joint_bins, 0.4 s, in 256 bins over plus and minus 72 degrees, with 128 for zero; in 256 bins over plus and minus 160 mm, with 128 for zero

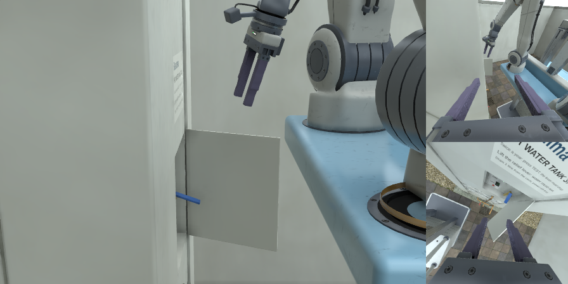R joints 70 -5 142 25 32 68, 430 -432 1270, 29 -12 -95, 33 -92 22, 44. L joints 10 10 103 51 109 61, 553 53 1497, -39 -82 -43, -92 37 14, 80. Torso joints 961. Camera 468 572 1419, 3 -97 -24, -100 -3 -1

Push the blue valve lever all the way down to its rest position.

128 150 130 183 112 51 0 128 128 128 128 128 128 255 128
